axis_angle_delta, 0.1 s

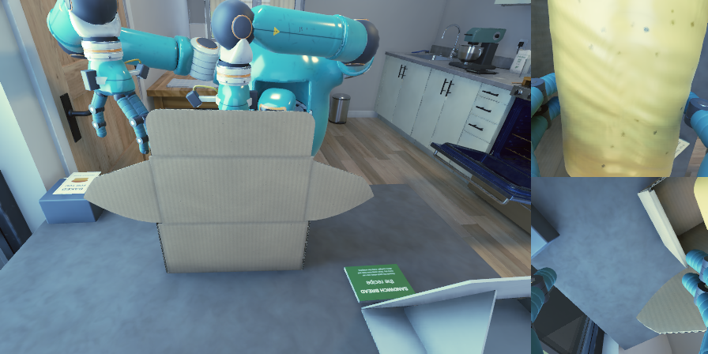R 434 -365 271, -1 0 -100, 53 85 -1, 116, tips 0 -67 145, 12 66 146, -12 66 146. L 470 -144 242, 0 -2 -100, -100 3 0, 100, tips 0 61 145, 12 -56 147, -12 -57 146. Base. Camera 988 -137 498, -86 10 -50, 9 100 4

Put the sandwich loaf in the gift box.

right position: 0.0 0.0 0.0; rotation: -0.43 0.90 -0.09 0.1; gripper: 11.6; thumb: 0.0 0.0 0.0; index: 0.0 0.0 0.0; middle: 0.0 0.0 0.0
left position: 0.4 0.0 -4.9; rotation: -0.56 0.82 -0.09 0.3; gripper: 8.6; thumb: 0.0 -1.4 0.1; index: 0.0 1.0 0.0; middle: 0.0 1.1 0.1
base: 0.0 0.0 0.0
